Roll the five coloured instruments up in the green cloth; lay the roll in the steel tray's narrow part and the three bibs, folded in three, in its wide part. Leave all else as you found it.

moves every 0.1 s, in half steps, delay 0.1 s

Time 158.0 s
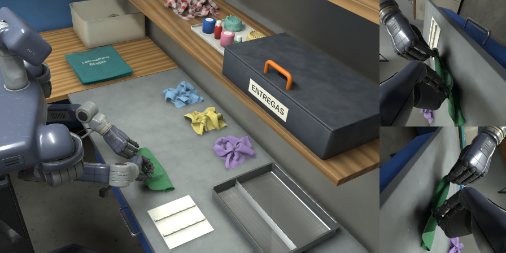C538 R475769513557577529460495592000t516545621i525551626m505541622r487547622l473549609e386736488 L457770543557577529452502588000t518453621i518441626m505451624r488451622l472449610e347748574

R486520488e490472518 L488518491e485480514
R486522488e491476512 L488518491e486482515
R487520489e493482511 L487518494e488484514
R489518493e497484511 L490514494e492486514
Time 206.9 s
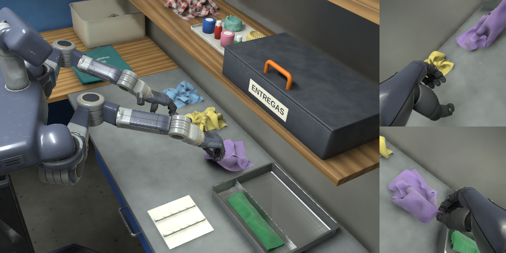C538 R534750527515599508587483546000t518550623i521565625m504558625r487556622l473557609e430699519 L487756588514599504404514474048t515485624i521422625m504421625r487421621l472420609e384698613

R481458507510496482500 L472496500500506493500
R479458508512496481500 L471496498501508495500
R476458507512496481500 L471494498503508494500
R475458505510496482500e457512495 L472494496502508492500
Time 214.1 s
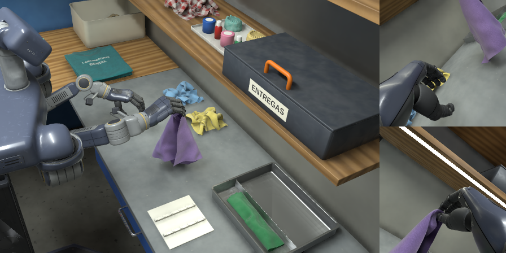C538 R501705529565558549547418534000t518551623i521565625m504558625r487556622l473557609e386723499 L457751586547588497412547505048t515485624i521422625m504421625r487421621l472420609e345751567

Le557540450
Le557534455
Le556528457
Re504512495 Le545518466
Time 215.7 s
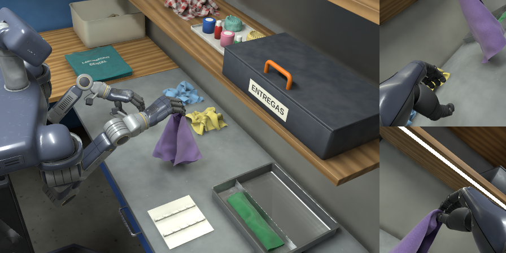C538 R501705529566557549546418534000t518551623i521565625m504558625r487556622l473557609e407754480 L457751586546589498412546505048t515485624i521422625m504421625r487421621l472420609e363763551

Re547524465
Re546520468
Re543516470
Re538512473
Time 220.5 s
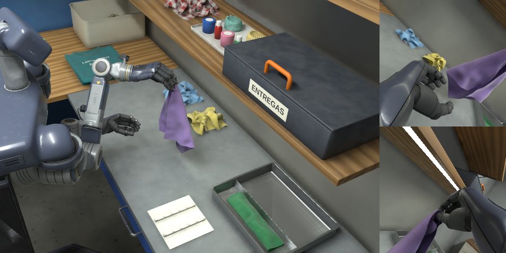C538 R495690548576564489563423491000t518552623i521565626m504557625r487556622l473557609e426736504 L460745553593517468468501405040t515481624i521426625m504425625r487425621l472423609e391722471

hold
hold
L497498499
hold
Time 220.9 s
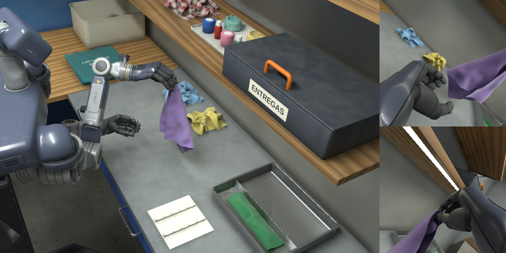C538 R495690548576564489563423491000t518552623i521565626m504557625r487556622l473557609e426736504 L460745553593517469468500405040t515481624i521426625m504425625r487425621l472423609e391720470

hold
hold
hold
hold
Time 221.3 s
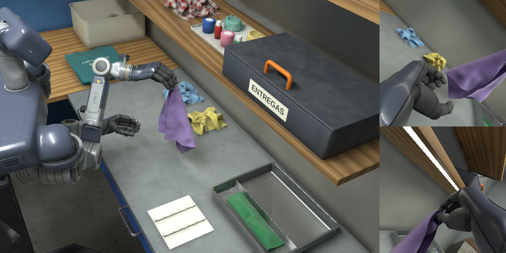C538 R495690548576564489563423491000t518552623i521565626m504557625r487556622l473557609e426736504 L460745553593517469468500405040t515481624i521426625m504425625r487425621l472423609e391720470

hold
hold
hold
hold
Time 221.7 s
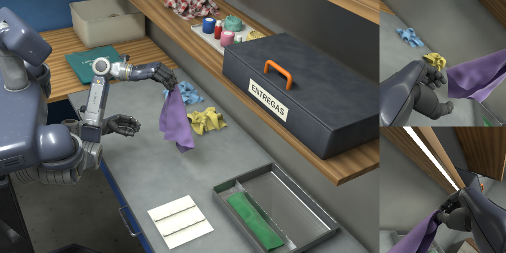C538 R495690548576564489563423491000t518552623i521565626m504557625r487556622l473557609e426736504 L460745553593517469468500405040t515481624i521426625m504425625r487425621l472423609e391720470

hold
hold
hold
hold
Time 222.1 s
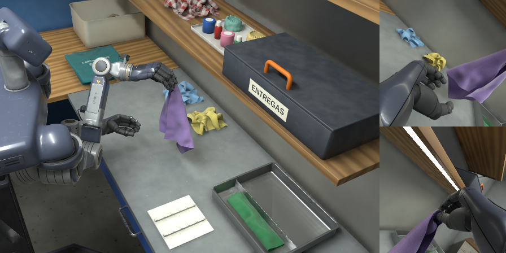C538 R495690548576564489563423491000t518552623i521565626m504557625r487556622l473557609e426736504 L460745553593517469468500405040t515481624i521426625m504425625r487425621l472423609e391720470

hold
hold
hold
hold
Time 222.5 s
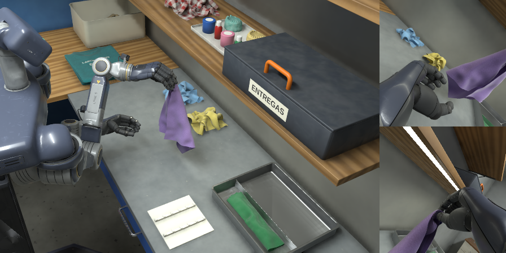C538 R495690548576564489563423491000t518552623i521565626m504557625r487556622l473557609e426736504 L460745553593517469468500405040t515481624i521426625m504425625r487425621l472423609e391720470

hold
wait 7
L505500513500504500500t500496500i500505500m500505500r500505500l500505500e493536516
L513500530500506500500e488570535
L522498545500510500500t500496500i500505500m500505500r500505500l500505500
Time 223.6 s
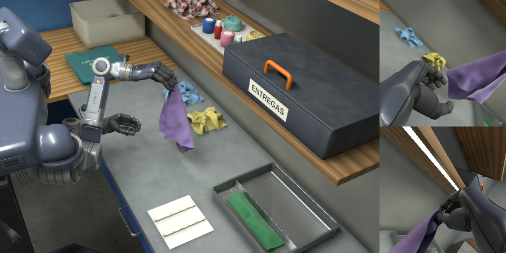C538 R495690547576564489563423491000t518552623i521565626m504557625r487556622l473557609e426736504 L461745555593517467466500406036t515479624i521428626m504428625r487427621l472425609e391723472

L528498555502512499500t500496500i500503500m500504500r500504500l500504500
L529500562502512499500t500498500m500501500
L528498560500512500500t501489497i500507498m500503499
L522498552500510500500t500498500i500502500m500501500
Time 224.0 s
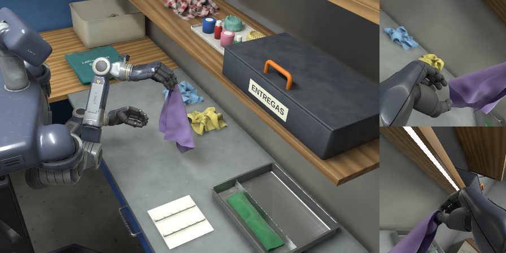C538 R495690548576564489563423491000t518552623i521565626m504557625r487556622l473557609e426736505 L469745569589517457457500410026t515474624i521434625m504432625r487432621l472430609e393749493

L517500541500508500500t501490498i500505499m500503499
L513498530t499504502i500497501m500500501e477538563
L509498520500502500500e471530550
L505498509e484516528
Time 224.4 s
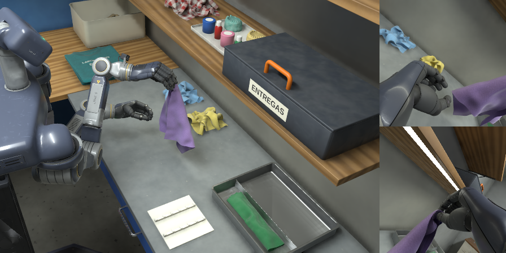C538 R495690548576564489563423491000t518552623i521565626m504557625r487556622l473557609e426736504 L472745576587517453453500412020t516470624i521436625m504434625r487432621l472430609e390757505

Lt500502500e496504509
hold
hold
hold
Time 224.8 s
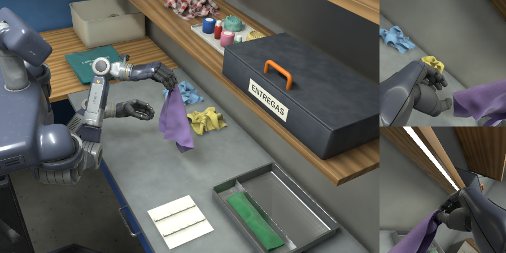C538 R495690548576564489563423491000t518552623i521565626m504557625r487556622l473557609e426736505 L472745577587517453452500412025t515473624i521433625m504433626r487432621l472430609e388759508

L499498498
hold
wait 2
Le481506511
Le461512521
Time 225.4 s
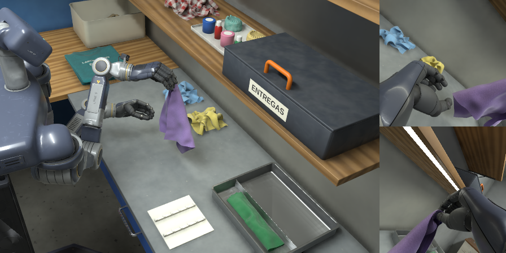C538 R495690548576564489563423491000t518552623i521565626m504557625r487556622l473557609e426736505 L472745577587517453453500412025t515473624i521433625m504433626r487432621l472430609e387759509

Le459512524
Le463510524
Le465508523
Le468506521
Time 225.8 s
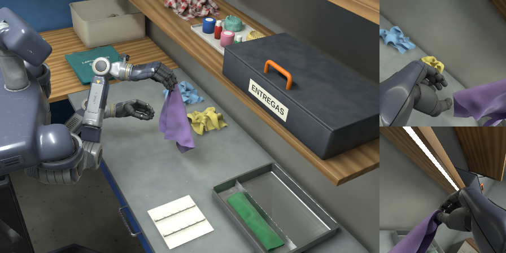C538 R495690548576564489563423491000t518552623i521565626m504557625r487556622l473557609e426736505 L472745577587517453453500412025t515473624i521433625m504433626r487432621l472430609e380761512

Le473506521
Le476504519
Le478504518
Le480502517
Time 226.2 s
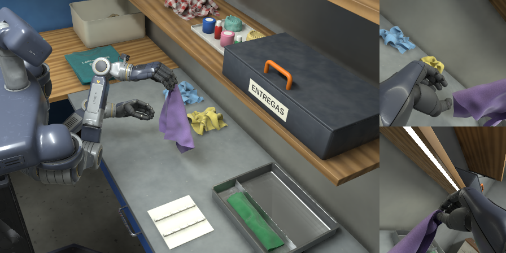C538 R495690548576564489563423491000t518552623i521565626m504557625r487556622l473557609e426736504 L472745577587517453453500412025t515473624i521433625m504433626r487432621l472430609e374762517

Le482502517
Le482502517
Le484502516
Le485500514
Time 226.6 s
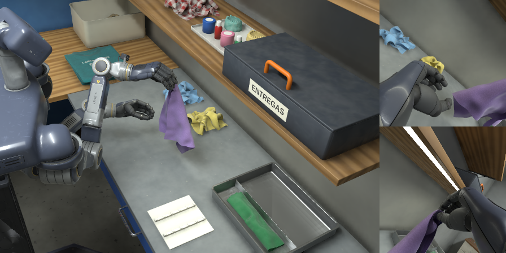C538 R495690548576564489563423491000t518552623i521565626m504557625r487556622l473557609e426736504 L472745577587517453452500412025t515473624i521433625m504433626r487432621l472430609e368763521

Le486500515
Le486500515
Le486500515
Le486500515
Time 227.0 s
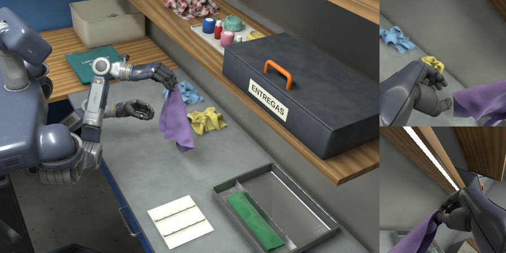C538 R495690548576564489563423491000t518552623i521565626m504557625r487556622l473557609e426736504 L472745577587517453453500412025t515473624i521433625m504433626r487432621l472430609e365763524

Le486500515
Le486500515
Le486500515
Le487498517
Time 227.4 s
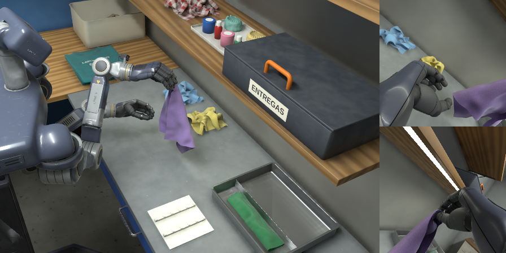C538 R495690548576564489563423491000t518552623i521565626m504557625r487556622l473557609e426736504 L472745577587517453452500412025t515473624i521433625m504433626r487432621l472430609e362763526

Le485498518
Le483498519
Le483498519
L499498494e481496518
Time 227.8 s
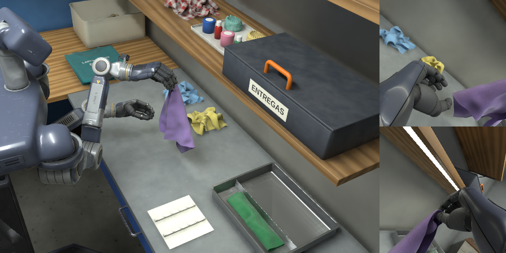C538 R495690548576564489563423491000t518552623i521565626m504557625r487556622l473557609e426736504 L472745577587517453452500412025t515473624i521433625m504433626r487432621l472430609e358762531

L493496481500498500500e471490510
L488494468500494500500e458486499
L486490453500490500500
L486488441500488500500
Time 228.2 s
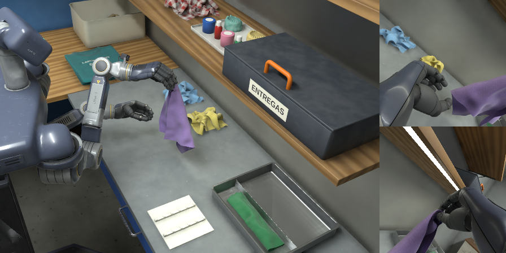C538 R495690548576564489563423491000t518552623i521565626m504557625r487556622l473557609e426736504 L471745574588517455454500411025t515473624i521433625m504433626r487432621l472430609e352761532

L490488436500488500500
L496490435500488500500
L505492434502490499500
L515492435502492499500
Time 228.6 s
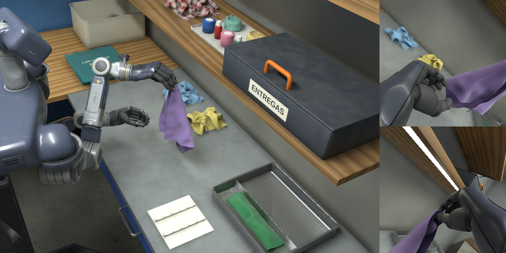C538 R495690548576564488563423491000t518552623i521565626m504557625r487556622l473557609e426736505 L469742559592517465464500407025t515473624i521433625m504433626r487432621l472430609e344755520

L523496437500494500500
L532498444
L544504460
L553508476
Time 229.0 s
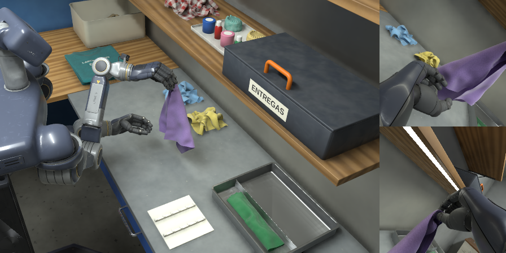C538 R495690548576564489563423491000t518552623i521565626m504557625r487556622l473557609e426736505 L475742547593517469468500405025t515473624i521433625m504433626r487432621l472430609e351753507

L557510482e552522506
L555510484e549522515
L547508486e540516513
L537504488e534512510
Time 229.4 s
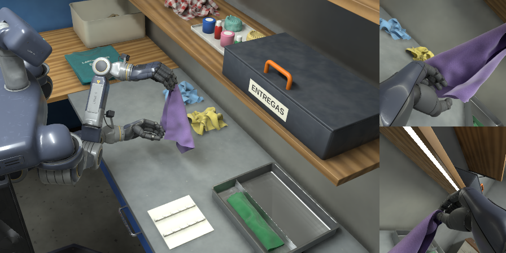C538 R495690548576564489563423491000t518552623i521565626m504557625r487556622l473557609e426736504 L488744544593517468468500405025t515473624i521433625m504433626r487432621l472430609e362758509

L524502490e523508507
L515502494e514504504
Le507502500
hold
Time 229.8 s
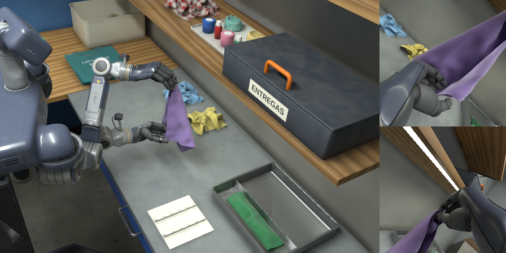C538 R495690548576564489563423491000t518552623i521565626m504557625r487556622l473557609e426736504 L493745543593517468468500405025t515473624i521433625m504433626r487432621l472430609e366759509

R499498498
hold
hold
hold
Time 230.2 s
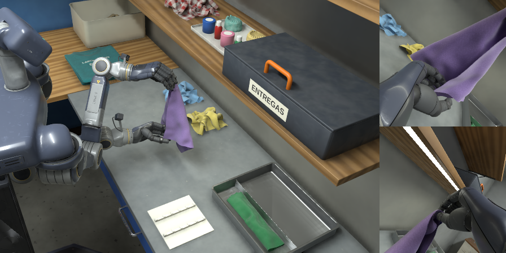C538 R495690548576564489563423491000t518552623i521565626m504557625r487556622l473557609e426736505 L493745542593517468468500405025t515473624i521433625m504433626r487432621l472430609e366759509

L499500498
hold
L498500501
hold
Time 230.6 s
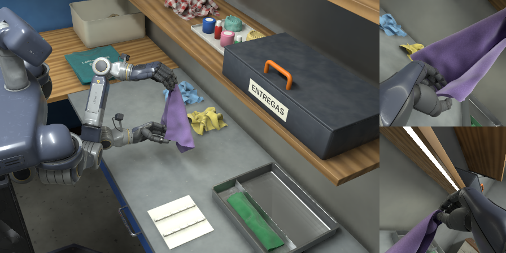C538 R495690548576564489563423491000t518552623i521565626m504557625r487556622l473557609e426736505 L493745543593517468468500405025t515473624i521433625m504433626r487432621l472430609e366759509

hold
hold
hold
hold
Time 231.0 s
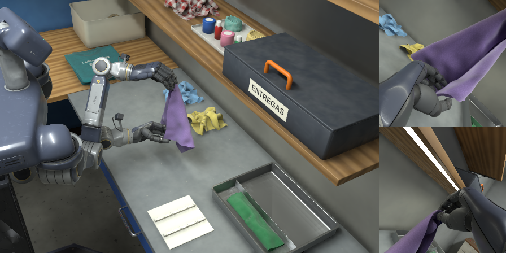C538 R495690548576564489563423491000t518552623i521565626m504557625r487556622l473557609e426736505 L493745543593517468468500405025t515473624i521433625m504433626r487432621l472430609e366759510

hold
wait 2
Lt500495500i500505500m500506500r500504500l500505500
hold
Lt500495500i500505500m500506500r500505500l500505500
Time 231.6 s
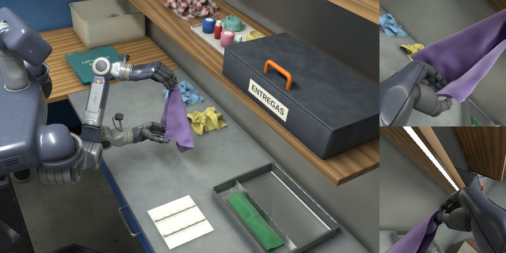C538 R495690548576564489563423491000t518552623i521565626m504557625r487556622l473557609e426736505 L493745543593517468468500405023t515473624i521434625m504434626r487433621l472431609e366759510

Lt500496500i500506500m500506499r500505500l500505500
Lt500496500i500505500m500506500r500505500l500505500
Lt500496500i500506500m500506500r500505500l500505500
Lt500496500i500506500m500505500r500505500l500506500
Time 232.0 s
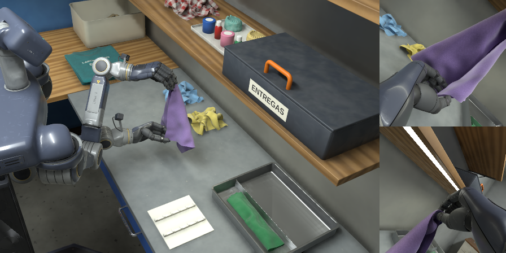C538 R495690548576564489563423491000t518552623i521565626m504557625r487556622l473557609e426736505 L493745543593517468468500405008t515466624i521442626m504443626r487440621l472439609e366759510

Lt500496500i500506500m500506500r500505500l500506500
Lt500496500i500506499m500506499r500505500l501506500
Lt500495500i500506499m500506500r500505500l501506500
Lt500495500i500506499r500505500l500506500
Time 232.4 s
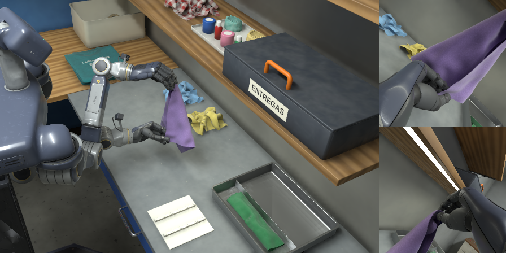C538 R495690548576564489563423491000t518552623i521565626m504557625r487556622l473557609e426736505 L493745543593517468468500405000t515462624i521448626m504449626r487446622l472445609e366759510

Lt500494500r500505500
Li500503499r500505500
Lt501483494i499509497m501505497
Lt503472488i498515494m501509495
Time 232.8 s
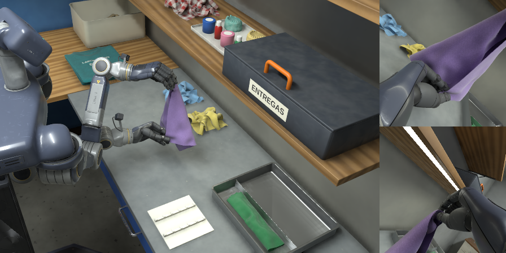C538 R495690548576564489563423491000t518552623i521565626m504557625r487556622l473557609e426736505 L493745543593517468468500405000t515462626i521449626m504451627r487452622l472451609e366759510

Lt504465482i497520491m501511494
hold
hold
hold
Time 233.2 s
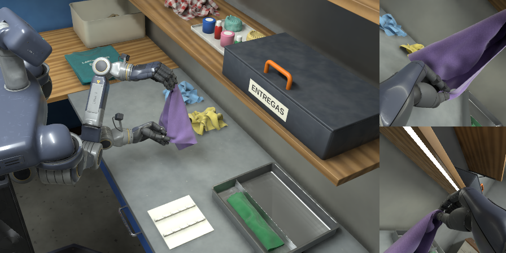C538 R495690548576564489563423491000t518552623i521565626m504557625r487556622l473557609e426736504 L493745543593517468468500405000t514459625i522450626m505453626r487453622l472451609e366759510

Lt504468484
hold
hold
hold
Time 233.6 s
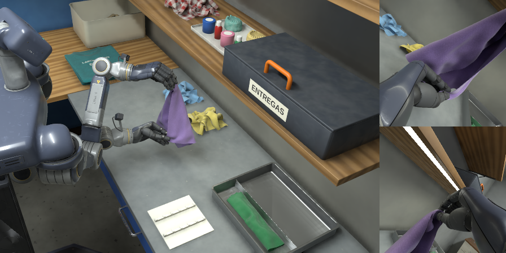C538 R495690548576564489563423491000t518552623i521565626m504557625r487556622l473557609e426736504 L493745543593517468468500405000t515459625i523451625m505452626r487453622l472451609e366759510

hold
hold
hold
hold
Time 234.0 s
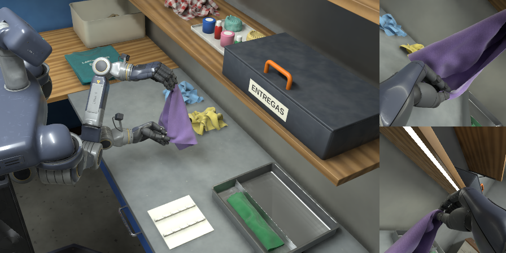C538 R495690548576564489563423491000t518552623i521565626m504557625r487556622l473557609e426736504 L493745543593517468468500405000t515459625i523451625m505452626r487453622l472451609e366759510

hold
hold
hold
hold
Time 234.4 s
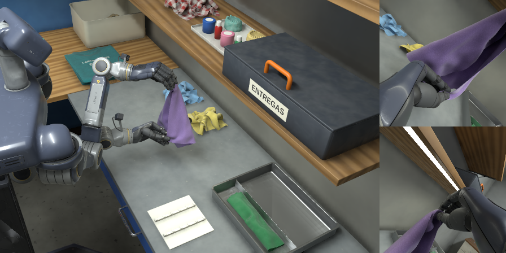C538 R495690548576564489563423491000t518552623i521565626m504557625r487556622l473557609e426736505 L493745543593517468468500405000t515459625i523451625m505452626r487453622l472451609e366759510

hold
hold
hold
hold
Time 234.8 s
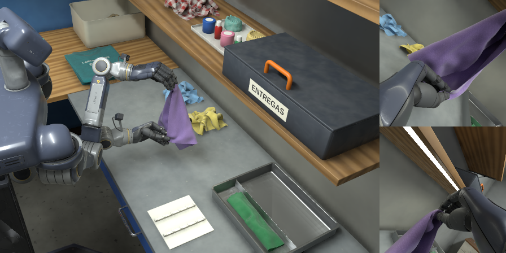C538 R495690548576564489563423491000t518552623i521565626m504557625r487556622l473557609e426736505 L493745543593517468468500405000t515459625i523451625m505452626r487453622l472451609e366759510

hold
hold
hold
hold
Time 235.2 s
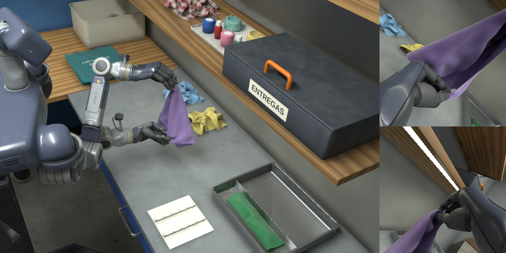C538 R495690548576564489563423491000t518552623i521565626m504557625r487556622l473557609e426736505 L493745543593517468468500405000t515459625i523451625m505452626r487453622l472451609e366759510

R502498492500498500500 L497498502505500501500
R507498484500494500500 L495494508511500503500
R513500478500490500500 L496492514516502504500
R515500475500488500500 L496490516520504507500
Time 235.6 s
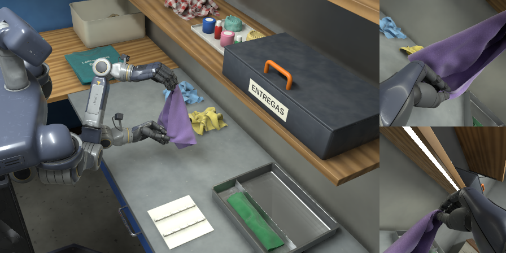C538 R496690546576564490564423492000t518552623i521565626m504557625r487556622l473557609e426737504 L493745544593519469468504405000t515459625i523451625m505452626r487453622l472451609e366759511

R515500475501488502500 L497488518523504507500
R514502476499488503500 L497486518522504506500
R514502476498488501500 L496486516522504506500
R514502473500488500500 L495486515523504507500
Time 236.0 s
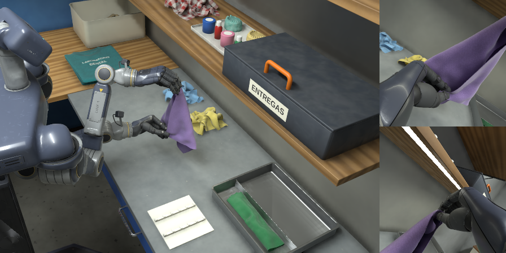C538 R500690542576565497565424498000t518552623i521565626m504557625r487556622l473557609e427741500 L492743548591529470464517408000t514458625i523451625m505452626r487453622l472451609e366762520

R514502473500488500500 L496486516521504508500
R514504476500486500500 L496486516520504507500
R515504477499486503500 L498484515522504506500
R515504477499488503500 L496482514522504506500
